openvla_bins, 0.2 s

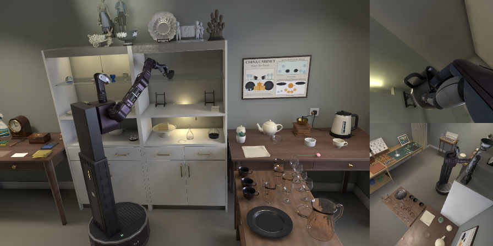R -173 -438 2270, 45 74 50, 57 -67 48, 0, tips 13 35 104, 17 47 105, 4 42 105, -11 43 102, -23 41 91. Base. Camera 1790, -6 -94 -35

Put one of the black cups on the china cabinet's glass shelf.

128 127 128 129 128 128 0 128 128 128 128 128 128 128 128 128 128 128 128 128 128 128 128 128 128
